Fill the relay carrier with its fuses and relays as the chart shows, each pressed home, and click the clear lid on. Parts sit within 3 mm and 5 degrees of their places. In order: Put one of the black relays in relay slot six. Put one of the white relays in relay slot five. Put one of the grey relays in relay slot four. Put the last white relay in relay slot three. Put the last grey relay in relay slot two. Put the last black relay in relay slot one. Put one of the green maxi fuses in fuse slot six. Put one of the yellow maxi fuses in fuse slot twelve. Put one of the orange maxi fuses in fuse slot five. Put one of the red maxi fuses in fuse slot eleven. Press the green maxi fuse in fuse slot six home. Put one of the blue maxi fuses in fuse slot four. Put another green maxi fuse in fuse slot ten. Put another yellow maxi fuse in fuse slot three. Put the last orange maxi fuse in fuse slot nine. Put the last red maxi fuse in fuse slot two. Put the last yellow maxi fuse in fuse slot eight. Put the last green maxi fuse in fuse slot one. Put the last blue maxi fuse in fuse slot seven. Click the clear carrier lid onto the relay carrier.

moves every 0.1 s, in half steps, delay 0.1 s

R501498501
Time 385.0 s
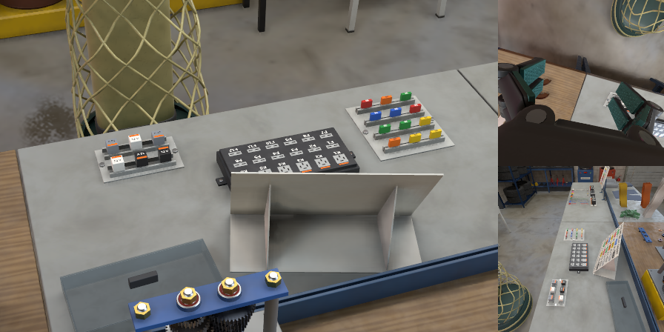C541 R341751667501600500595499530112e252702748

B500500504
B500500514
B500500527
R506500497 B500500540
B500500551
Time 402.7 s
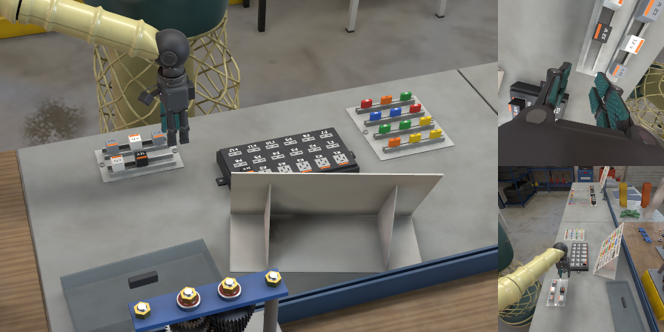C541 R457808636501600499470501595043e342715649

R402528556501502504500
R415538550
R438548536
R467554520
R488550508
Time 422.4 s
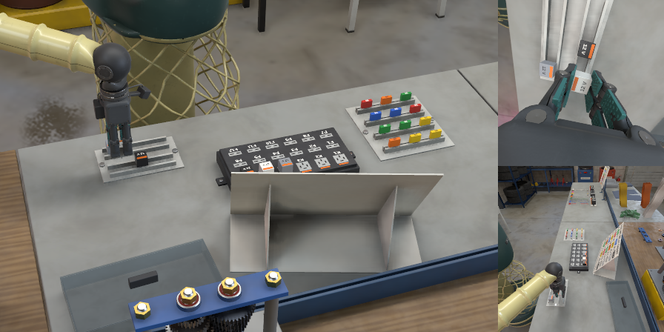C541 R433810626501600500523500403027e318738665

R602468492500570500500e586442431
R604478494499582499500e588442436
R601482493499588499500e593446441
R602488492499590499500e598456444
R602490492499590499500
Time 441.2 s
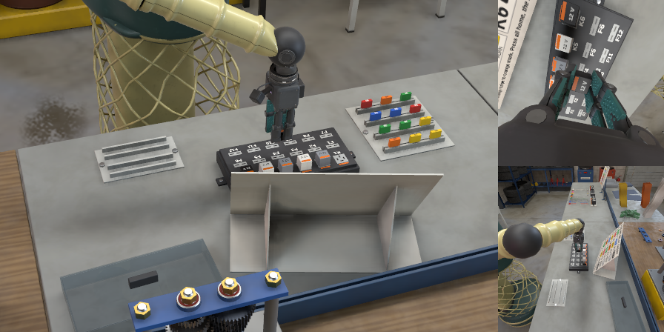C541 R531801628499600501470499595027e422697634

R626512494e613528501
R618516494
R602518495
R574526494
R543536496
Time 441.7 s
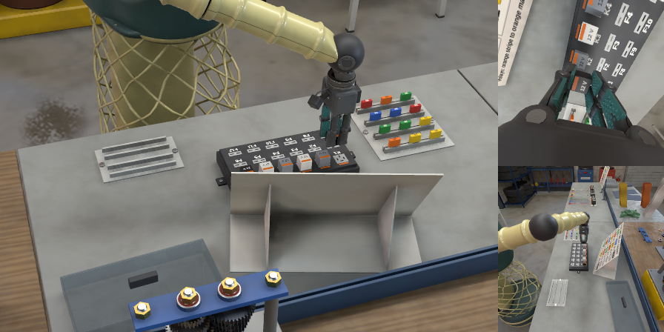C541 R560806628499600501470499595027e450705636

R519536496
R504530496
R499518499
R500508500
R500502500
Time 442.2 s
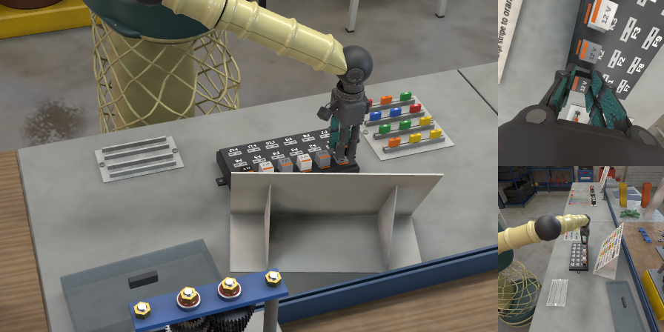C541 R562813627500600500470500595027e453708636

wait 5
R499500501
hold
R500500500
hold
hold
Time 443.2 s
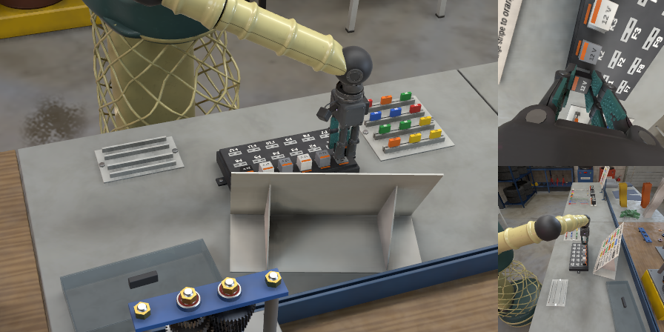C541 R562813627500600500470500595027e453709636

R500504500
R501508501
R501510501
R501510501
R499514501
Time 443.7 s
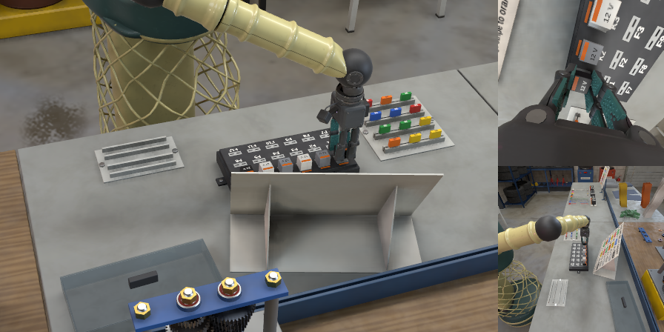C541 R563815627500600500470500595027e453710636

R499520501
R499524501
R499526501
R500526500
R499518501
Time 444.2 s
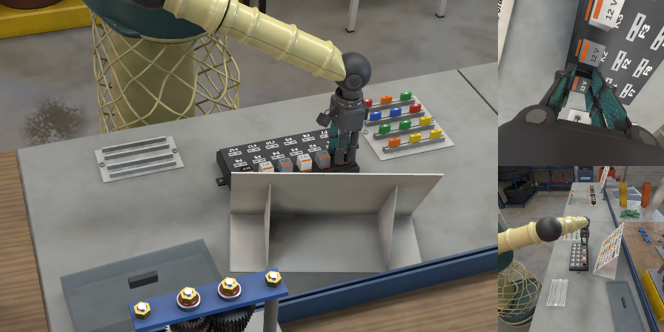C541 R563817627500600500470500595027e454711636

R499508501
R499500501
R499498501
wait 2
R499498501500500500516
hold
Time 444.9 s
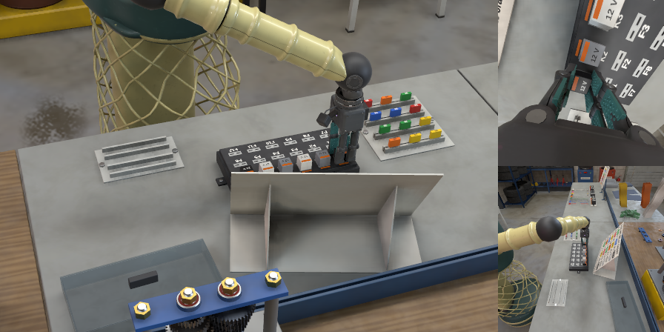C541 R563817627500600500470500595027e454710636

hold
hold
R501492499
R500478500
R503466503500498500500
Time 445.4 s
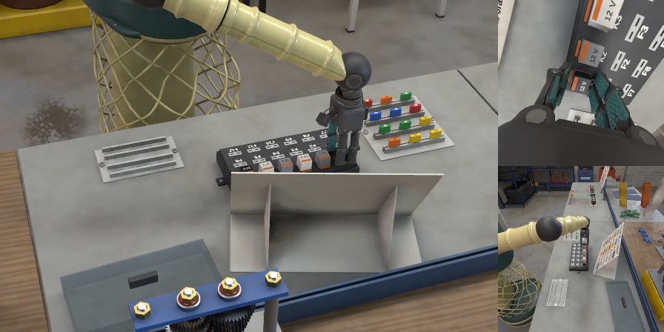C541 R562816627500600500470500595043e454710636

R508460509500494500500
R516464515500480500500
R525474523500462500500
R530484532500438500500
R533490535500416500500e520524498
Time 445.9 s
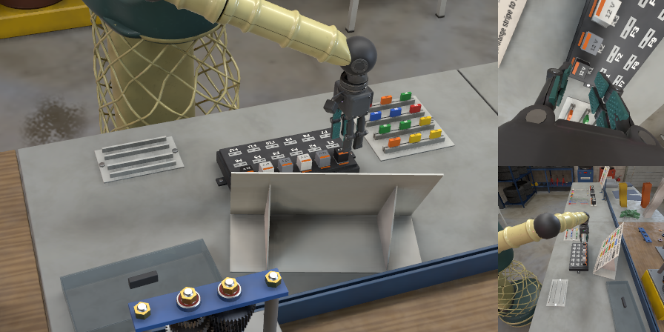C541 R566807631500600500450500587043e455707637

R534494534500404500500e519530496
R533498532500400500500
R534498534500398500500
R536500535501398499500
R534502534501398499500
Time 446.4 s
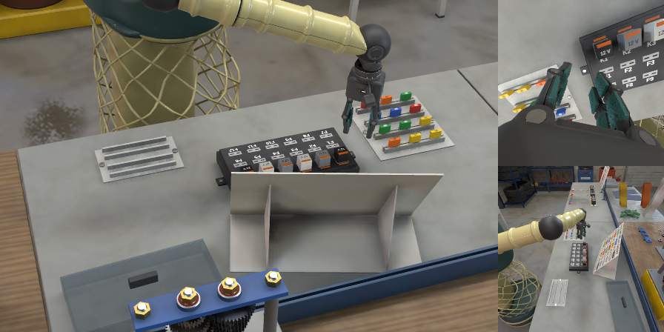C541 R574806640500600500402500522043e460713637

R531504534500398500500
R533506535499398499500
R534506534500398497500
R533510532500396500500
R533512532500396500500
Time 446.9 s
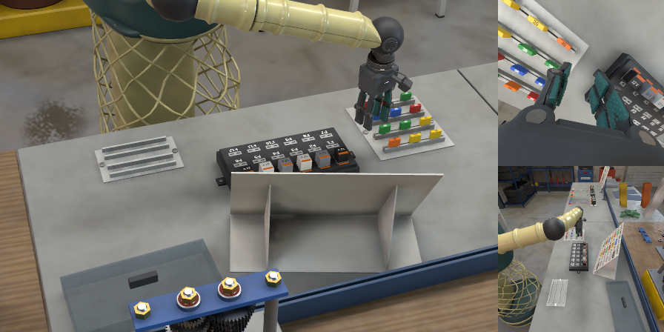C541 R584807650500600500433500426043e470722639

R533516535500398500500
R531520534501402499500e528538507
R527524529501414499500e525538506
R523532522499434499500
R518538519499458499500
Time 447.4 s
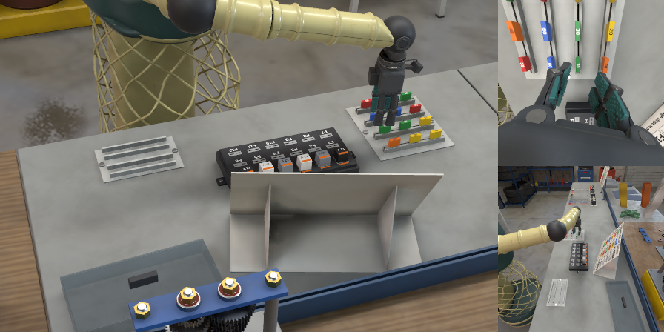C541 R592812658500600500509500400043e476729641

R508544512500480500500
R503540503500492500500
R500532500
R501520501
hold
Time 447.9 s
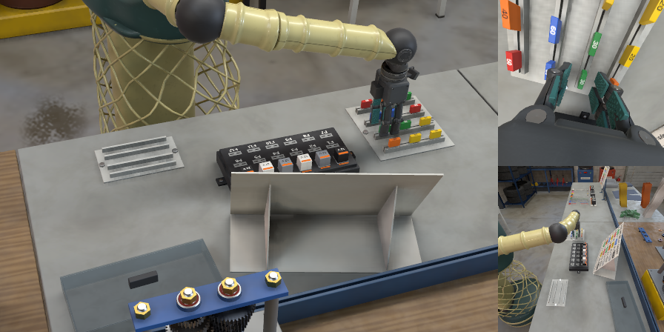C541 R594822660500600500530500405043e480735643

hold
hold
hold
R499500501500500500460
R499500501500500500460
R500500500500500500460
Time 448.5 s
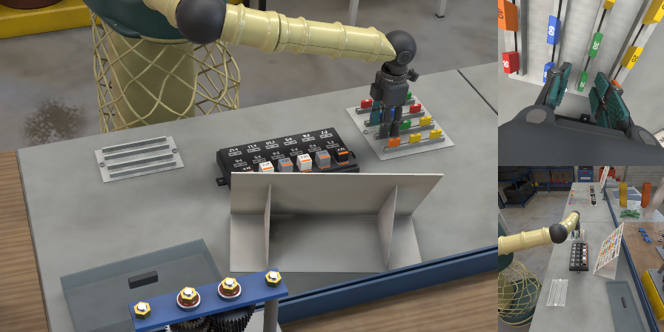C541 R594823661500600500530500405033e480736643

hold
hold
hold
R500492500
R500480500
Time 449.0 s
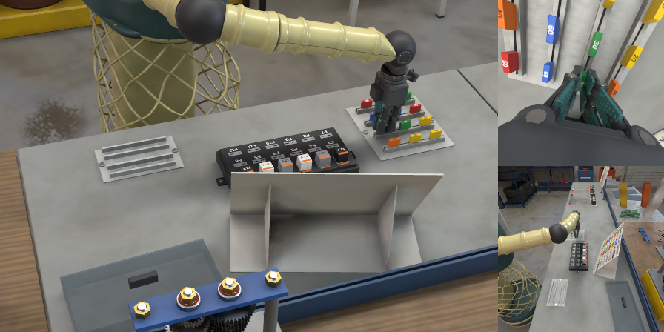C541 R594823660500600500530500405008e480736643

R500460500
R499444499
R479438492
R451442480
R420452468
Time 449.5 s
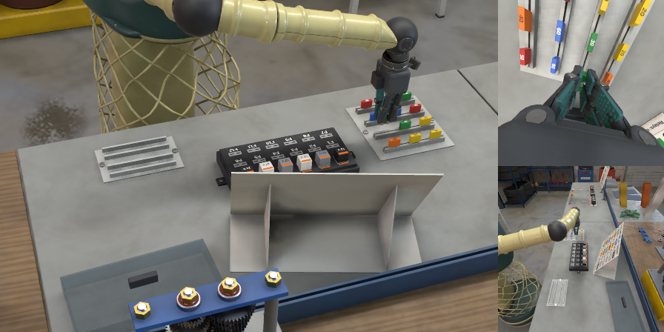C541 R591811659500600499530499405008e473727640

R398462461
R385474457
R384480455e381490464
R383486454e384496469
R383492454
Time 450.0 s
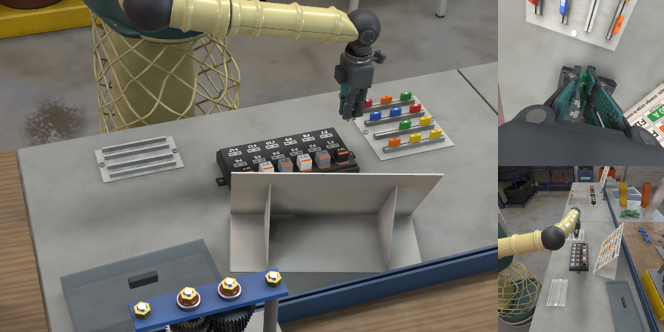C541 R566802649501600499530499405008e450722631

R381496455
R381498455
R381500455
R381504455
R381508455e382512503
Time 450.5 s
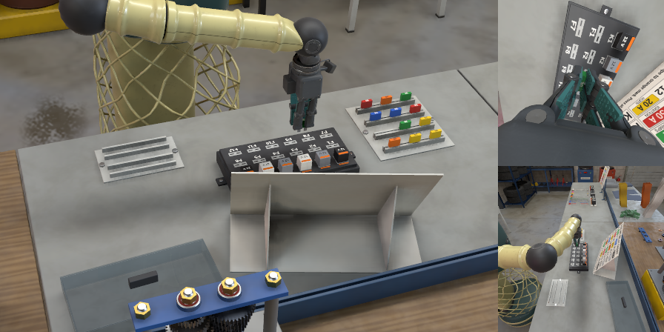C541 R535801636501600500530500405008e418721626

R384510455e384518507
R395516458
R411520466
R434528477
R464536487
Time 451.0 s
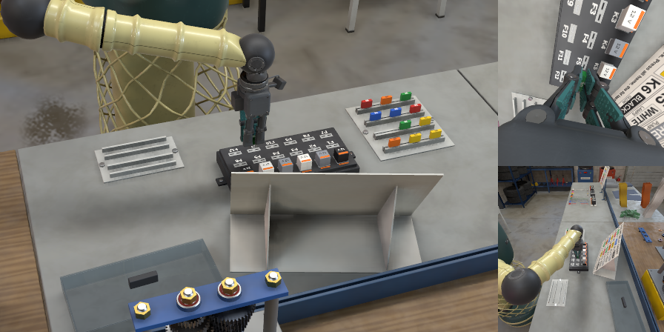C541 R504805624500600500530500405008e386725628

R486538494
R496532498
R500518500
R501506501
hold
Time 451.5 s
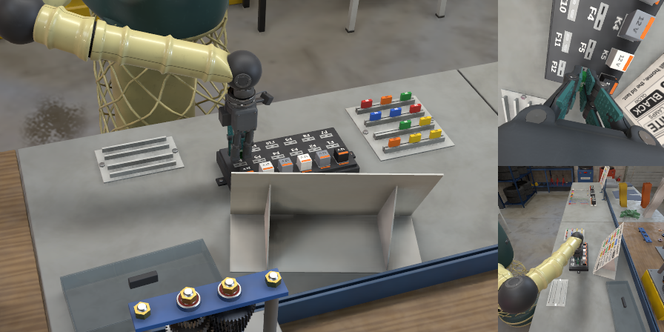C541 R501813622500600500530500405008e385727628

hold
R500500500
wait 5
R501500501
R501504501
R501510501
R501516501
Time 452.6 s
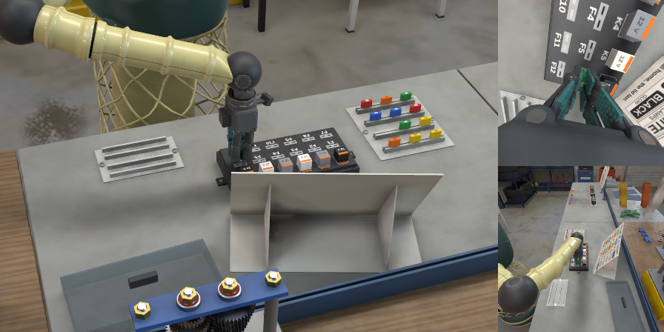C541 R501814622500600500530500405008e385728628

R500520500
R500526500
R499532501
R499534501
R499532501
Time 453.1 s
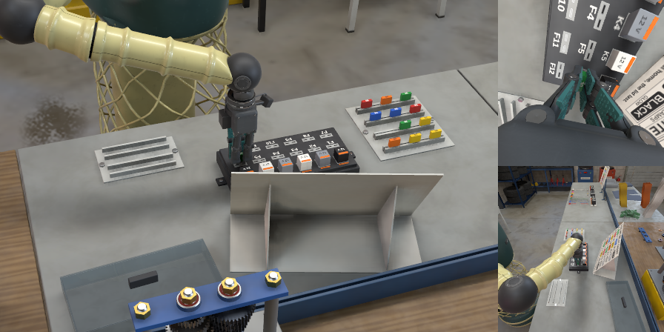C541 R501815622500600499530499405009e386728628

R499522501e503516497
R501502501
R501494504
hold
hold
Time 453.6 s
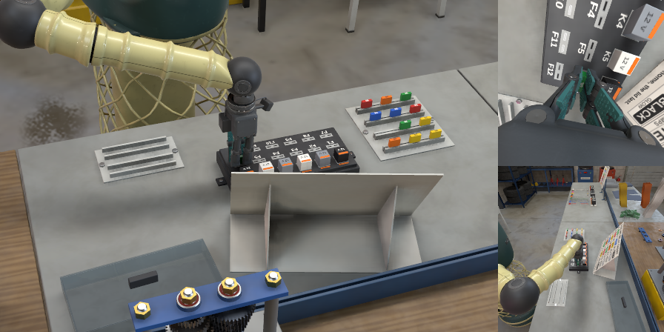C541 R501817622500600500530500405008e386730628

R501494504500500500515
hold
hold
hold
R500492497
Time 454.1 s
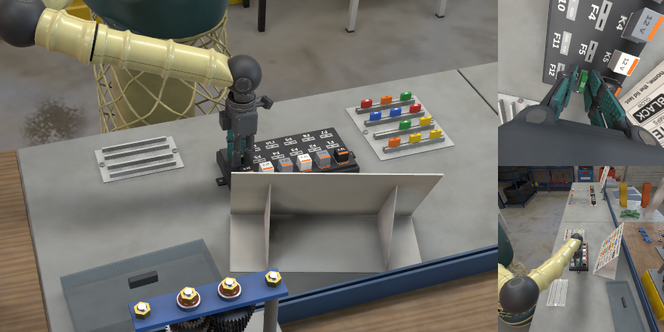C541 R501816623500600500530500405023e386729628

R501478499
R510466502
R524462508
R555468515
R588478521
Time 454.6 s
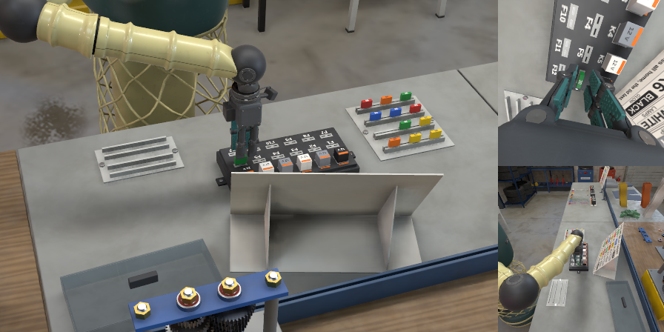C541 R505809623500600500530500405023e387726628

R614484528e609494485
R628490531
R628494531
R629496533
R631498531500500497500
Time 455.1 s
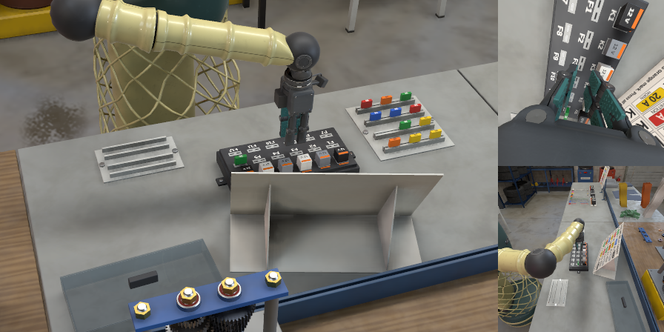C541 R540806632499600500530500404023e423723626

R629502530e621510513
R629504533e624516518
R628508531
R631508531
R628512531
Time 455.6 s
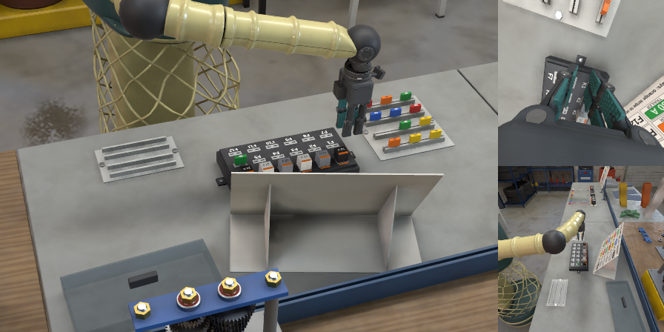C541 R571806640499600500530501405023e451726631

R625516531
R626520530
R618528529499500499500
R602534525
R573540517
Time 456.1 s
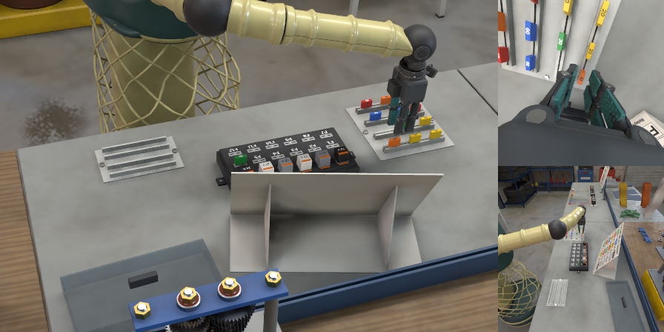C541 R607813650499600501530501405023e489735649

R541548508
R516548502
R504538499
R500520497
R499508499
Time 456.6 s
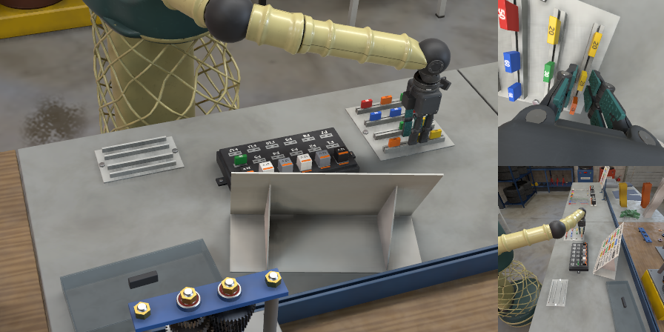C541 R613823651500600500530500405023e495742653

hold
hold
hold
R499500501500500500477
hold
hold
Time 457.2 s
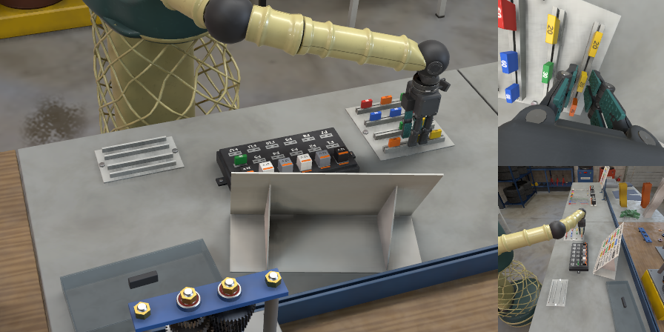C541 R612823651500600500530500405015e495742653

hold
hold
hold
R500492500
R501480499
R500460500
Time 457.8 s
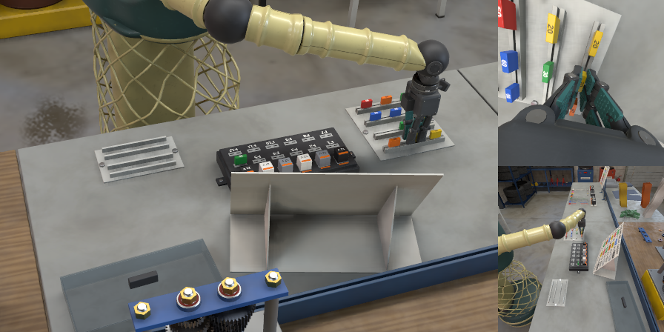C541 R612823651500600500530500405008e495742653

R497444500
R479438495
R448444491
R417452487
R393462485
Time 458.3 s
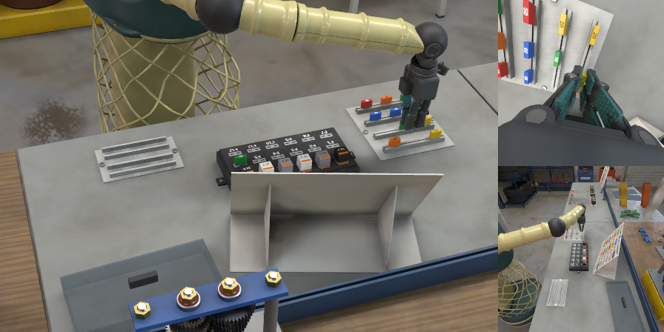C541 R607810650500600499530499404008e488733649

R380472483
R376480482e380480448
R376484482
R373490482
R373492482
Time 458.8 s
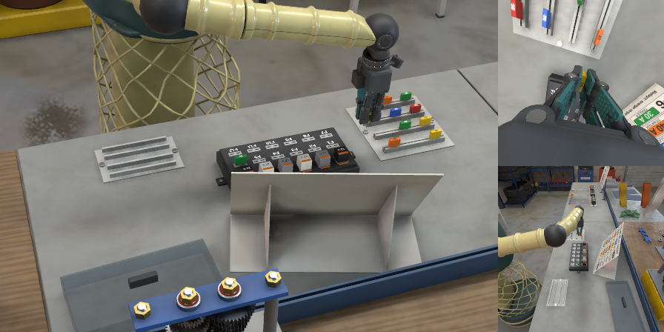C541 R576803645501600499530499405008e458724634

R375494483
R373498482
R373500482
R373500482e379500493
R373504482e374508497
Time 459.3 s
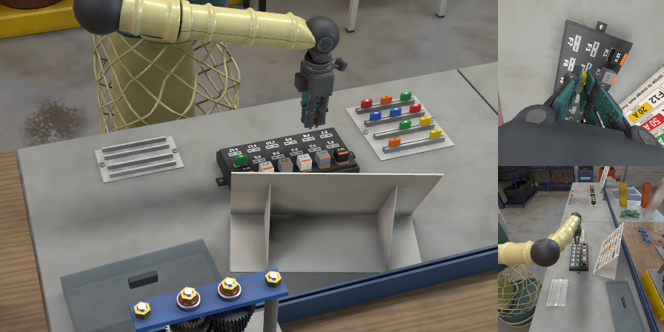C541 R542801639501600500530499405008e425720627

R375508483e378508504
R376512482e378510510
R387516485e389516513
R403520487
R430528492
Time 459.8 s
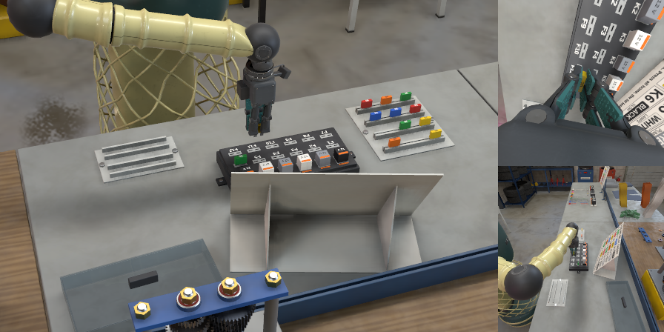C541 R506804634501600500530500405008e387724628

R459538494
R482538498499500501500
R494530500
R499518501
hold
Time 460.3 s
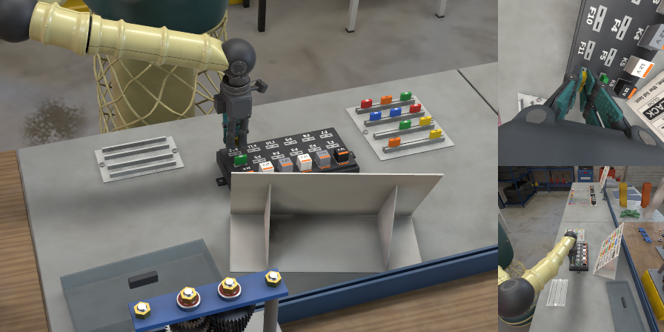C541 R498813632500600500530500405008e382727629

hold
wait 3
R500500500
R500502500
R501506501
R501510501
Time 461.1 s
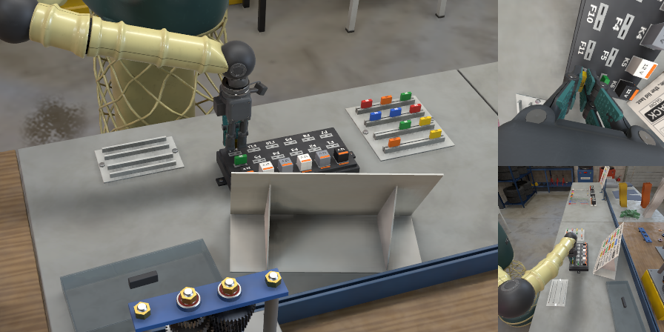C541 R498814632500600500530500405008e382728629

R500516500
R500520500
R499526501
R499532501
R499534501
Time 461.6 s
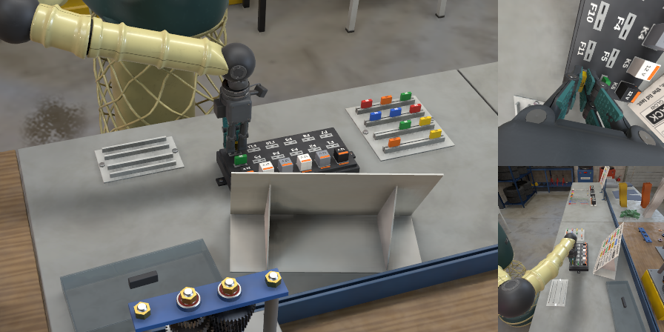C541 R498815632501600499530499405008e382728629

R499532501
R500522500
R500512500
R499510501
hold
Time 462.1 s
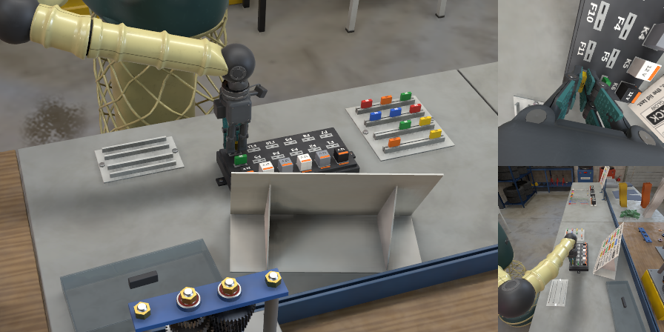C541 R498815632501600500530500405008e382728629

hold
R500498500e501508499
R500488500e500504500
R500484500e499494501
R500486503
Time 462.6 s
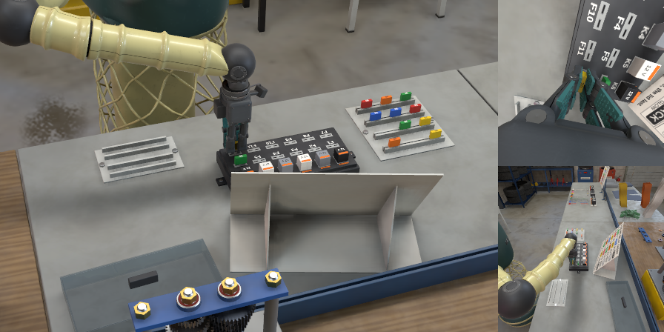C541 R498815632500600500530500405008e382729629

hold
hold
hold
hold
hold
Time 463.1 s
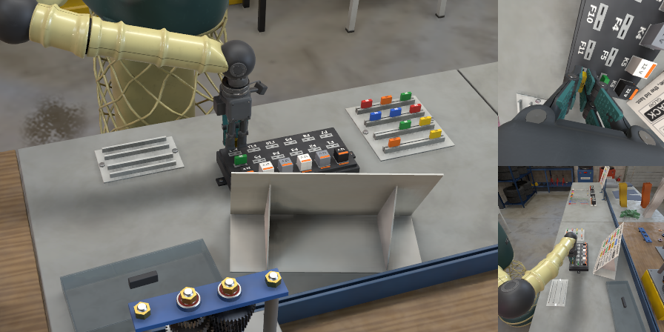C541 R498813632500600500530500405008e382728629

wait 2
R500504500
R500508500
R501512501
R501512501
R500516500
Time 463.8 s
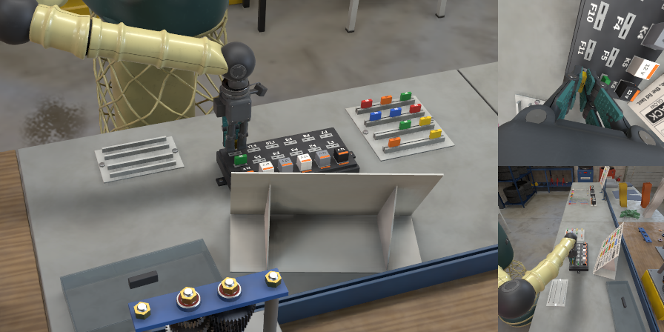C541 R498815632500600500530500405008e382729629

R500520500
R500528500
R500534500
R500536500
R500532500
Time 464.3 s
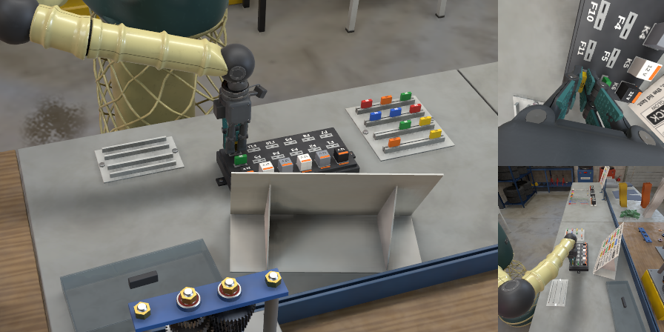C541 R498816632501600499530499405009e382729628

R501506501
R500492503
R501488501
hold
hold
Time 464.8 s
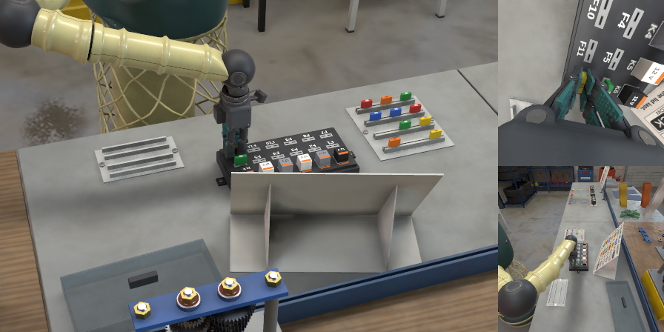C541 R498819632500600500530500405008e383730628

hold
R500492503500500500516
hold
hold
hold
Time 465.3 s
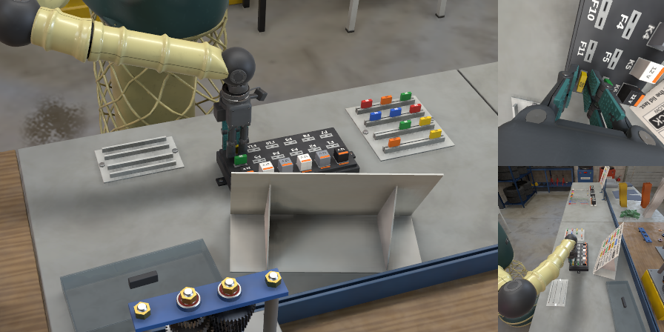C541 R498817632500600500530500405024e383729628

R500500500
R500486500
R504470502
R517462503
R538462506e533488494
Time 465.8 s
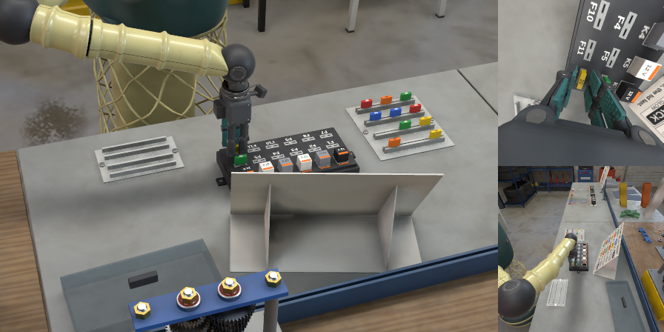C541 R498814632500600500530500405024e382728629

R573468508
R604478515
R625484517
R631490517e626498489
R631496517
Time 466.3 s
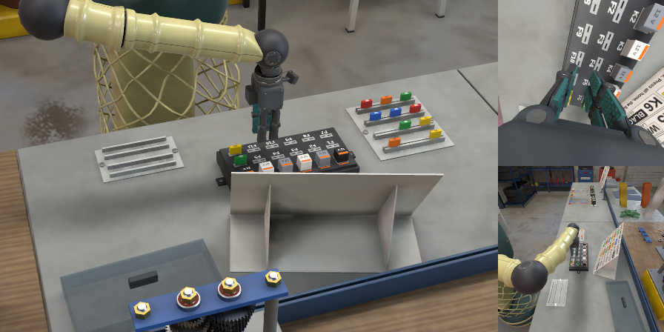C541 R523806636500600500530500405024e411723626

R631502517
R632502519
R634504520
R632508519
R631514517e624526527
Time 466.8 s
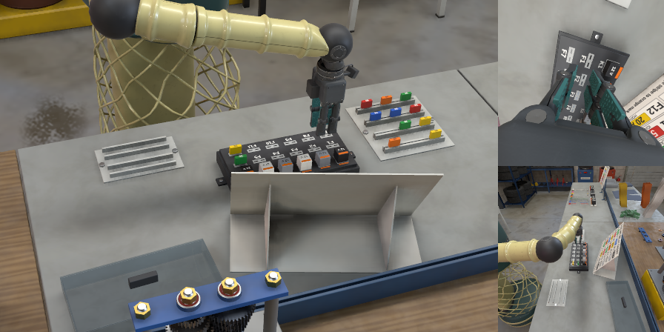C541 R559806641499600500530501405024e447725630

R630518516
R628524517
R614530514
R596540512
R561548506
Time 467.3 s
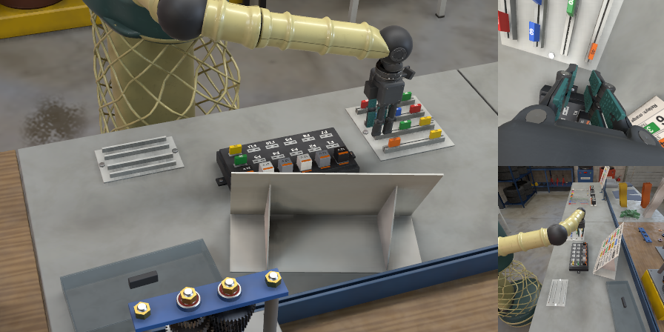C541 R592812646499600500530501405024e477733642

R531552504
R510544499
R501532499
R499516499
hold
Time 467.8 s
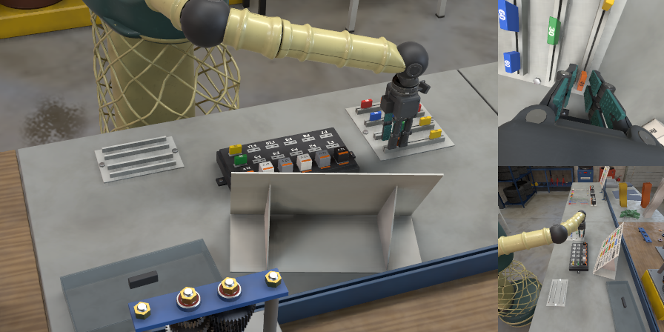C541 R599823647499600500530500405024e482739644

hold
hold
hold
R500500500500500500476
hold
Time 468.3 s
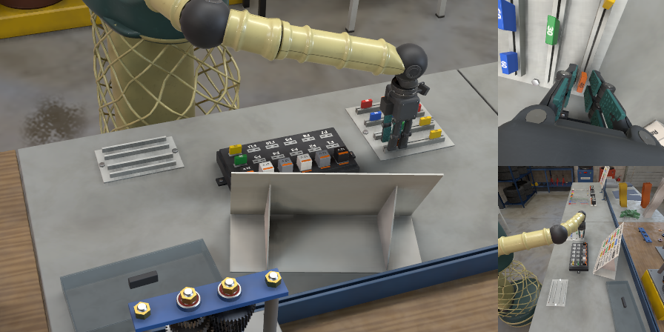C541 R599823647500600500530500405024e482739644

hold
hold
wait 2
R500492500
R500478500
R499460499
